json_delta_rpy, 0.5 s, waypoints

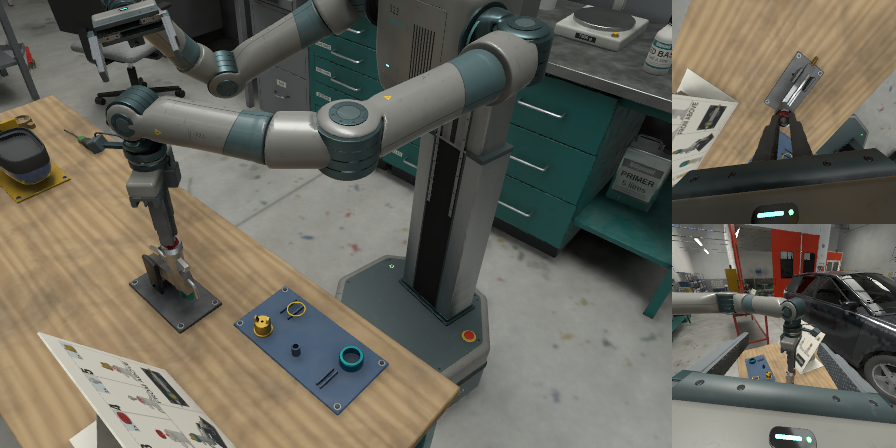R 670 -161 464, 22 96 -19, 96 -25 -15, 128. L 747 34 212, 0 0 -100, -56 -83 0, 18. Base. Camera 921 823 889, -44 -61 -66, -82 58 1

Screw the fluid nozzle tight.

{"right": {"position": {"x": -0.1, "y": 0.2, "z": 0.0}, "rotation": {"roll": -0.1, "pitch": 0.1, "yaw": 0.0}}, "left": {"position": {"x": -0.6, "y": 0.6, "z": -0.1}, "rotation": {"roll": 0.1, "pitch": 0.1, "yaw": 1.4}, "grip": 0.23}, "base": {"forward": 0.1, "left": 0.0, "turn_left": 0.0}}
